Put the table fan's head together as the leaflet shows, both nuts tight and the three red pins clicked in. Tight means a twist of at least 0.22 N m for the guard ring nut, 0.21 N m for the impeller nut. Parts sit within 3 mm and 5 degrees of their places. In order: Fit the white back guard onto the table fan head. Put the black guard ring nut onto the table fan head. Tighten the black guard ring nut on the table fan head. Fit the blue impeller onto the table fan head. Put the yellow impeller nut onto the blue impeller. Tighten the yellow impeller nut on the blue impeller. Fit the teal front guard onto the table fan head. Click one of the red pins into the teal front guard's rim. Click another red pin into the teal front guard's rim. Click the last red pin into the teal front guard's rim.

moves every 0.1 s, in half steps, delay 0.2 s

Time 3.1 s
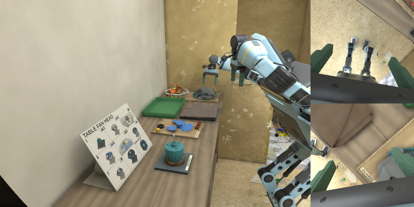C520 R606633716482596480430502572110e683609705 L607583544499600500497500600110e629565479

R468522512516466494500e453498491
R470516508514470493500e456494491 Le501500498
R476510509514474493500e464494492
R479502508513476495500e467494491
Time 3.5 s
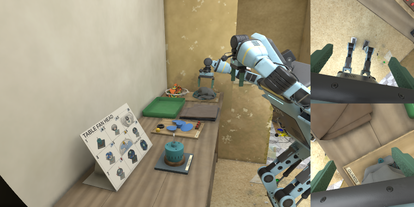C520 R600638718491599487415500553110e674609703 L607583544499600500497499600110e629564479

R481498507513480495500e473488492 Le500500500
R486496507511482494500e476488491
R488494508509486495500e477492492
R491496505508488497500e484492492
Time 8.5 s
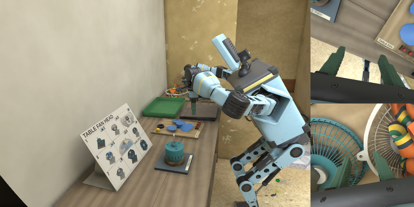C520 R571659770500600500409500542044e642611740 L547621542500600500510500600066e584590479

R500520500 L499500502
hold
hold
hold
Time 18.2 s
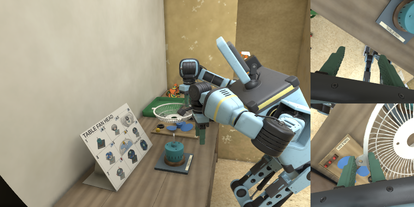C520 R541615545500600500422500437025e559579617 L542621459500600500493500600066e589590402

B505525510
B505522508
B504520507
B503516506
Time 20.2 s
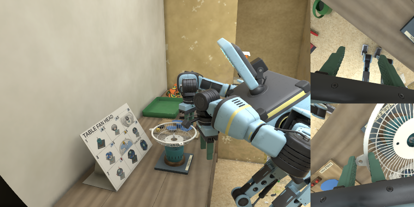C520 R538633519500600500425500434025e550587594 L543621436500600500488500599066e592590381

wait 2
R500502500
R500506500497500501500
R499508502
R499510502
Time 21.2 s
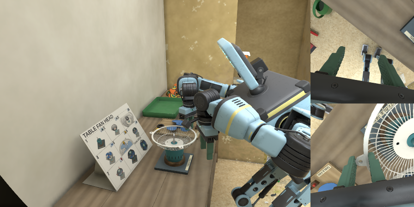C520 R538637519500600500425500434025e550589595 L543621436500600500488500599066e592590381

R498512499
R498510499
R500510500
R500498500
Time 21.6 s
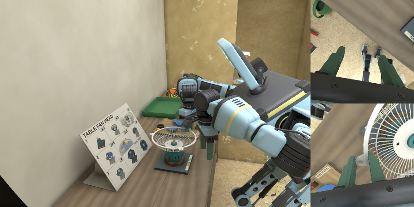C520 R538639519500600500425500434025e549591595 L543621436500600500488500599066e592590381

hold
hold
hold
hold
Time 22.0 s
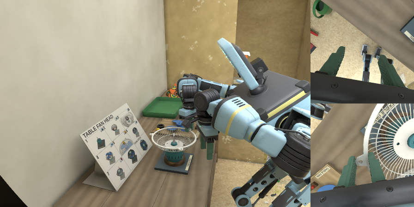C520 R538639519500600500425500434025e549591595 L543621436500600500488500599066e592590381

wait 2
R500504500
R500508500
R500508500
R498510499
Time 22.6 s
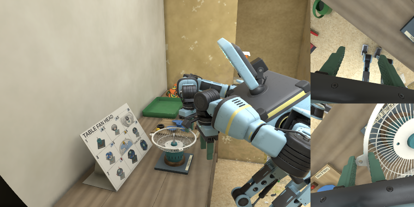C520 R538639519499600499425499434025e549591595 L543621436500600500488500599066e592590381

hold
R498498499500500500500
hold
hold
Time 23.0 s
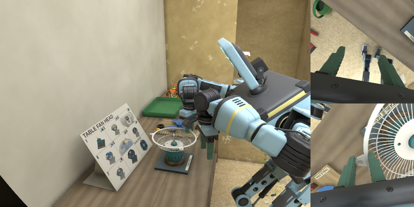C520 R538640519499600499425499434025e549591596 L543621436500600500488500599066e592590381

hold
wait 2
R499498497500500500500
R501494498
hold
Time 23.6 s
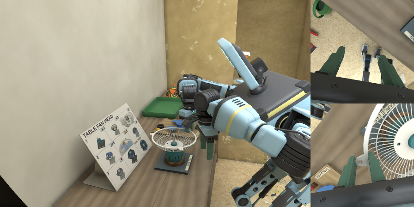C520 R538640519500600500425500434025e549591595 L543621436500600500488500599066e592590381

R500498500
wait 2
R500502500
R499506502
R499508502
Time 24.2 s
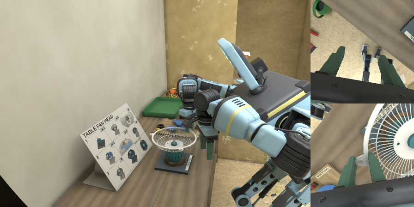C520 R538639519500600500425500434025e549591595 L543621436500600500488500599066e592590381

R499510502
R500508500
hold
hold
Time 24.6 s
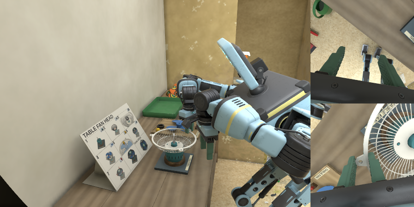C520 R538641520499600499425499434025e549592596 L543621436500600500488500599066e592590381

hold
R500500500500500500500
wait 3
R500500500500500500515
hold
hold
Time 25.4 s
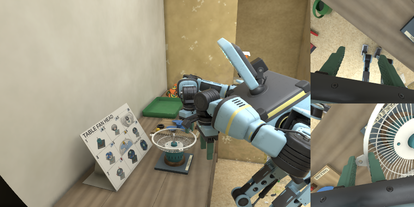C520 R538641519499600499425499434027e549592596 L543621436500600500488500599066e592590381

hold
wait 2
R497474505501500498526
R494450513
R486454531500498500500
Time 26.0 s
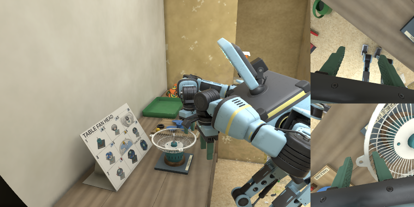C520 R538640520500600499425499434041e549591596 L543621436500600500488500599066e592590381

R475470554500496500500
R464486578500496500500e523500559
R458500591500496500500
R456516594500496500500
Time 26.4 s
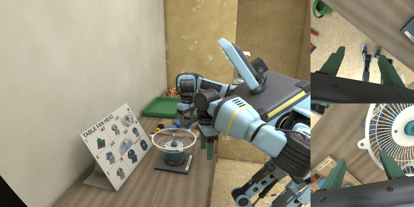C520 R534632529500600499426499433066e553589605 L543621436500600500488500599066e592590381

R454528593500496500500
R455534592502496501500
R456536590502496501500e529526551
R457538588500496500500e531522547
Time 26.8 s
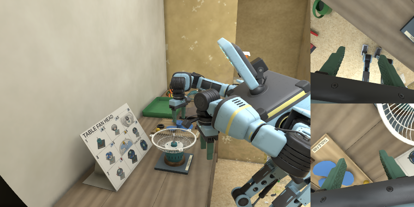C520 R524636550500600499428499430066e560596619 L543621436500600500488500599066e592590381

R457538588500496500500e531520543
R458540591
R458540591500496500500
R456538590500496500500
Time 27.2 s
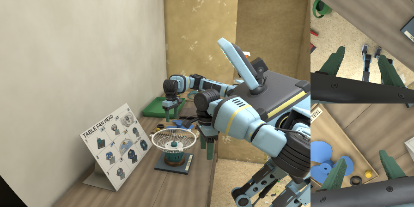C520 R515644570500600499430500428066e566601628 L543621436500600500488500599066e592590381

R456538590502496501500
R458538586502496501500e515512516
R461536579e512506512
R468528564499498502500
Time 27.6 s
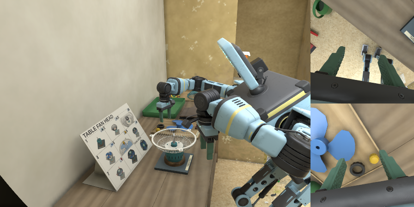C520 R506653590500600500433500426066e570605633 L543621436500600500488500599066e592590381

R475518548
R488510525
R497504507
hold
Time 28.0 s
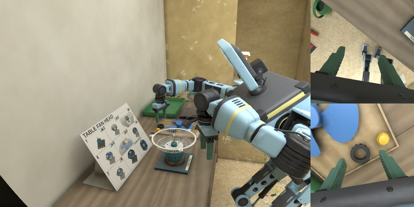C520 R500659603500600499434499425066e571607634 L543621436500600500488500599066e592591381

hold
hold
hold
R498528504
R498554510
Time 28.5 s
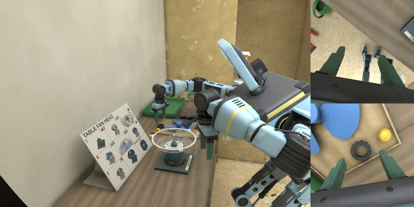C520 R500659604500600500434499425066e571607634 L543621436500600500488500599066e592591381

R499560511
R498550504
R500530500
hold
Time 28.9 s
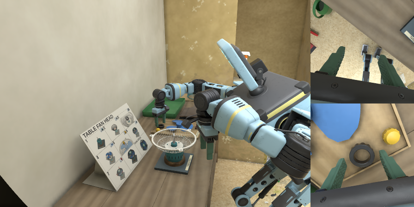C520 R500670605500600500434500425066e571611634 L543621436500600500488500599066e592591381

hold
R500500500500498500460
R500500500500498500460
R500500500500500500460
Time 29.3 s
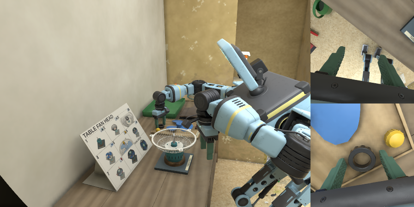C520 R500672605500600500434500425058e571612634 L543621436500600500488500599066e592591381

R500500500500500500490
R500500500500500500490
R500500500500500500490
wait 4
R501470498500496500500
R502440492500488500500
R505430471500478500500e491468491
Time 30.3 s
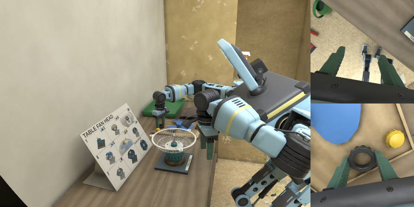C520 R500671605500600500435500424050e571611634 L543621436500600500488500599066e592591381

R509436447501470498500
R513442424503466499500
R517452411500464500500
R518456405500464500500
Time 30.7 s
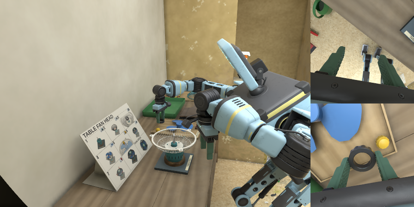C520 R501656597500600500449500414050e569605631 L543621436500600500488500599066e592591381

R517458402500464500500
R517458402500464500500e466472454
R517458402501464498500
R516456404500466500500
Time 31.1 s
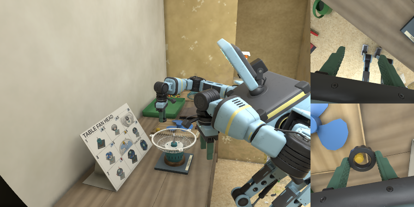C520 R504647575500600500475500403050e562601623 L543621436500600500488500599066e592591381

R516456404500466500500
R519460403500464500500e470472437
R517460402500464500500
R517462402498464499500
